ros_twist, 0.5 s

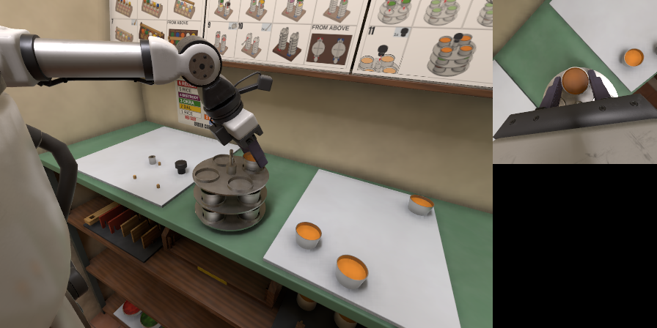R 690 82 138, 46 -28 -85, -52 -86 0, 49. Camera 274 -114 364, 78 40 -48, 48 -88 5

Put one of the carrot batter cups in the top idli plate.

twist: {linear: {x: 0.015, y: 0.027, z: 0.000}, angular: {x: 0.00, y: 0.00, z: 0.39}}
gripper: {position: 0.040}
